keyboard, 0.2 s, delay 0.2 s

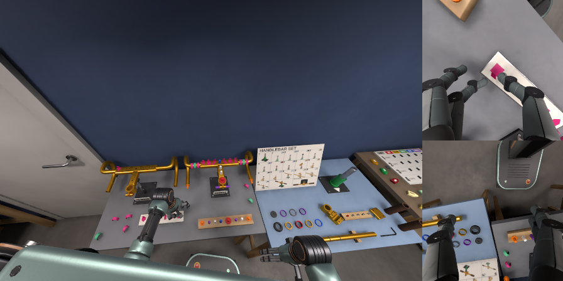R 285 749 43, -2 100 -1, -100 -2 5, 126, tips 0 -75 146, 12 74 147, -12 74 147. L -180 853 239, 13 99 -2, -72 8 -69, 35, tips 0 18 146, 12 -52 147, -12 -16 146. Base. Head 6 47. Camera 1693, 0 73 68, 100 0 0

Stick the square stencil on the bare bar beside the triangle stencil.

L> f1
